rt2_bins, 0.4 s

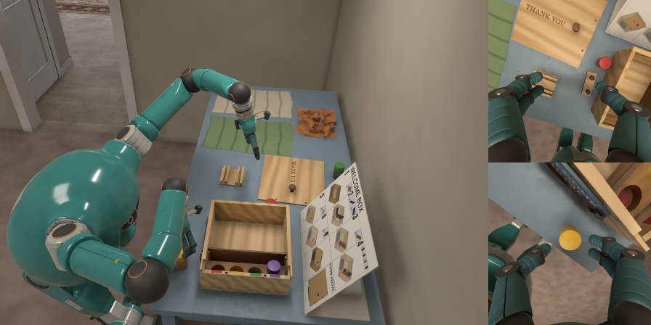R 344 -78 102, 1 -2 -100, 76 -65 2, 57, tips 0 -38 145, 12 37 146, -12 37 147. L 523 294 235, 24 10 -97, 34 -94 -1, 80, tips 0 49 145, 12 -48 147, -12 -48 147. Base. Camera 617 -838 1090, -9 77 -63, 99 14 4

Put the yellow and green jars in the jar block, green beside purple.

0 128 128 114 128 128 128 149 128 132 128 128 126 128 128 126 128 128 128 128 128 128 128 93 128 128 128 128 128 128 128 128 128 128 128 128
